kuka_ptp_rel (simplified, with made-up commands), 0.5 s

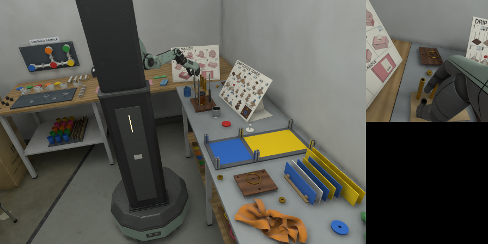R joints 42 21 66 -30 -56 82, 528 -496 125, 36 -11 -93, -29 -96 -1, 17, tips 19 31 149, 20 81 150, 8 52 89, -13 48 79. Torso joints 798. Base. Camera -1309 -132 885, 83 -11 -54, -17 -98 -7

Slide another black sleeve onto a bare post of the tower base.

PTP_REL {A1 0.04, A2 0.64, A3 -3.92, A4 -1.18, A5 2.84, A6 2.01}
GRIP(16.7)
